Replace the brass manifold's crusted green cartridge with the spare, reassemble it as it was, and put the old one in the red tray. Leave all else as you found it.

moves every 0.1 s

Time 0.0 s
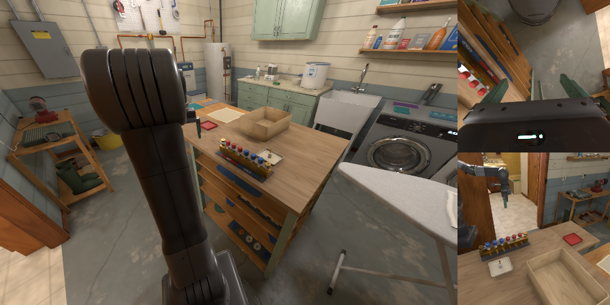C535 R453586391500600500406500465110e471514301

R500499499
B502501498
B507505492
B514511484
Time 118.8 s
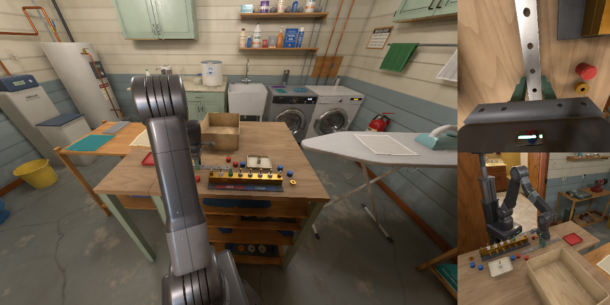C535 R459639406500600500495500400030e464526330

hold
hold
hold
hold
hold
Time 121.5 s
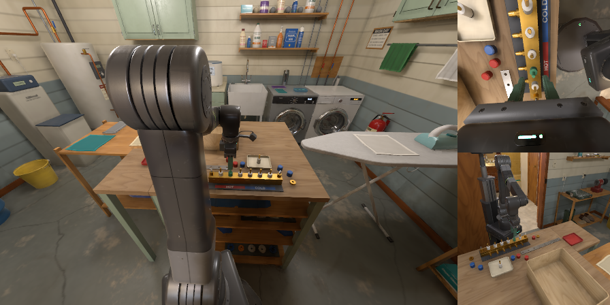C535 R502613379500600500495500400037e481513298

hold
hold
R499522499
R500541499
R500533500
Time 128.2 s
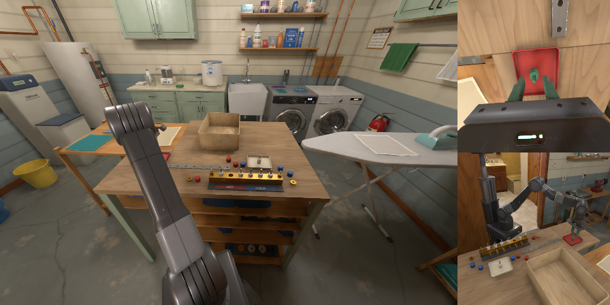C535 R397626424500600501495501400037e436544341

R521458498
R536474497
R547490495
R552497496
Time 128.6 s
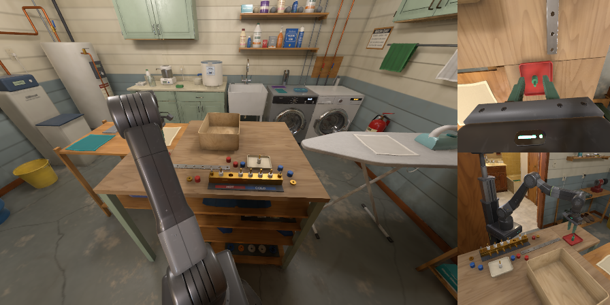C535 R412611423500600501495501400037e445536337

R553499496
R553500495
R552499495
R552499495
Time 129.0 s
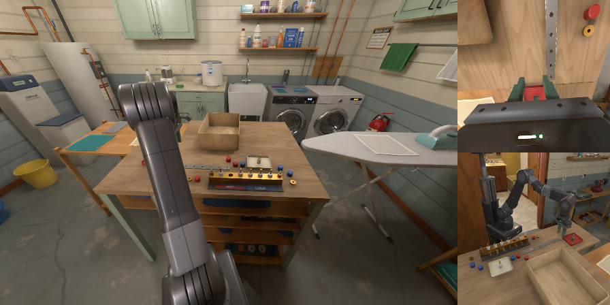C535 R435611421500600501495501400037e456529333

R552499496
R552499496
R552499495
R552499495
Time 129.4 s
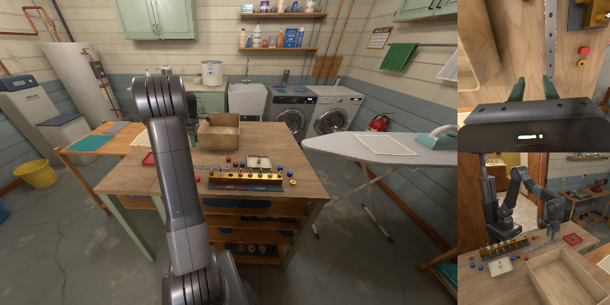C535 R458611420500600501495501400037e466526331

R551499495
R551499495
R552499496
R552500496
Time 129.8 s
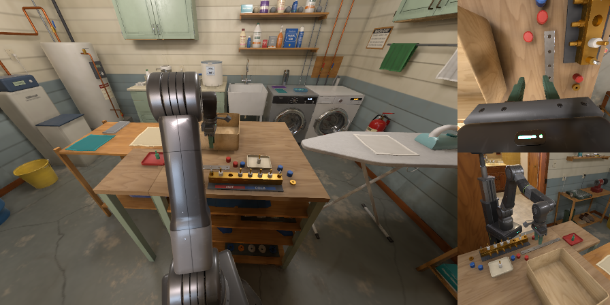C535 R478611418500600501495501400037e474524329

R551500495
R551499495
R551499495
R551499495
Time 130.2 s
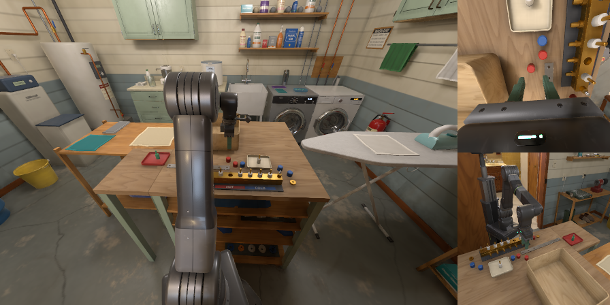C535 R504611416500600501495501400037e483524330

R552499495
R552499495
R551500496
R549504495
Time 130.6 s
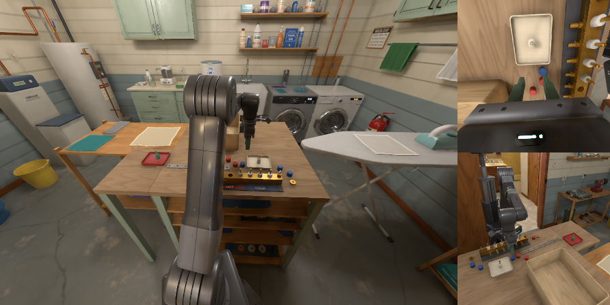C535 R527611415500600501495501400037e492526332

R545510495
R530517497
R514521498
R503513498
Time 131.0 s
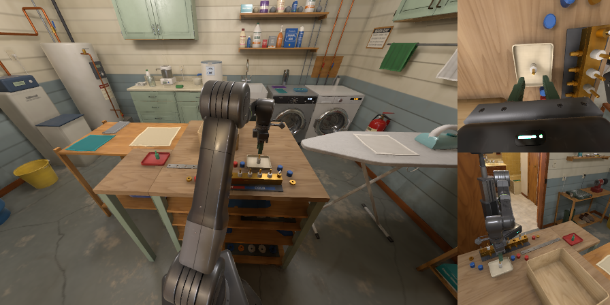C535 R541617413500600500495500400037e498530336

R500504499
R499499499500500500500
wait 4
R499499499
R498499499
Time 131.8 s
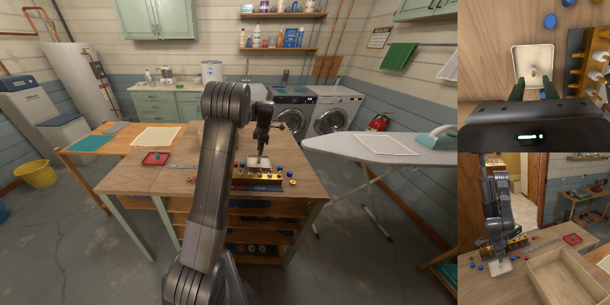C535 R541620413500600500495500400037e499530337

hold
hold
hold
R501521499
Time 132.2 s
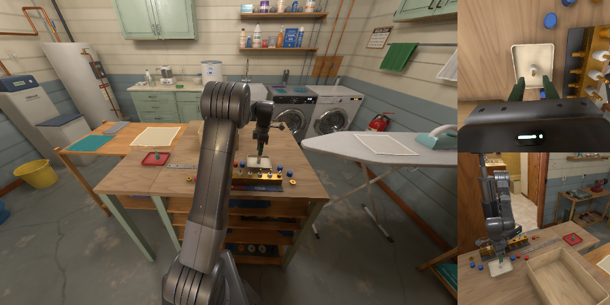C535 R541620414500600500495500400037e499530337

R503541499
R502534499
R500515499
hold
